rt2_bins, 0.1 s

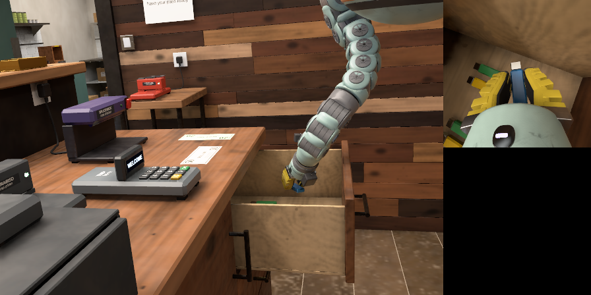R 278 120 74, 63 -16 -76, -26 -97 -1, 20. Camera -639 874 513, 84 -48 -26, -51 -86 -8

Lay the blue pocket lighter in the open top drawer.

0 128 128 119 128 128 127 235
